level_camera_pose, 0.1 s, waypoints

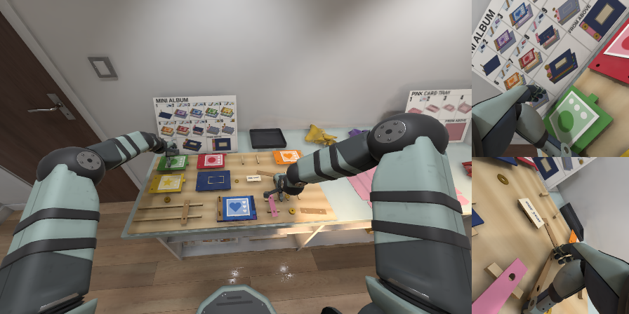R 190 598 395, 13 99 1, -3 -1 100, 81, tips 13 -14 101, 18 95 102, 3 91 104, -11 88 102. L -313 551 552, -1 100 1, 6 1 -100, 81, tips 13 24 96, 18 -102 96, 3 -103 98, -10 -103 94. Base. Camera 616, 0 71 71, 100 0 0
R547649349513599501497499600081t500500500i500500500m500500500r500500500 L422638388499600501506501400081t500500500i500500500m500500500r500500500 B500500500

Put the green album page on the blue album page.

R547649349513599501497500600081t499503501i499492503m500499500r500501501 Lr500499499 B501499501
